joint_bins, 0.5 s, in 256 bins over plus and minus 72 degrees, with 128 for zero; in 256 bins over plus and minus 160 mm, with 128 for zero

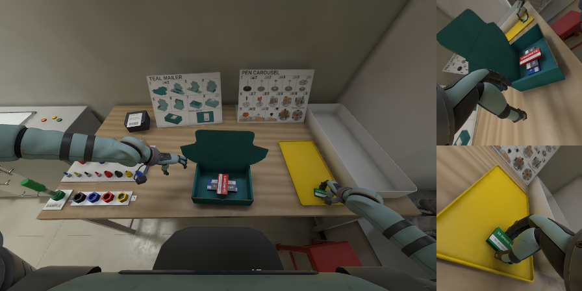R joints -17 60 -11 103 38 -46 57, 331 -473 16, 0 0 -100, 96 -26 0, 33, tips 13 13 104, 18 58 105, 3 59 105. L joints 77 72 -106 121 63 -21 24, 380 173 140, 3 0 -100, -46 89 -1, 60, tips 13 -3 105, 18 -75 105, 3 -76 106. Torso joints 341. Base. Head 0 49. Camera 89 0 665, 62 0 -78, 0 -100 0

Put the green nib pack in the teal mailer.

125 133 133 139 134 119 134 56 128 128 128 128 128 128 128 128 128 128 128 128 128 128 128 128 190 128 128 128 128 128 128 128 128 128 128 128 128 128 128 128
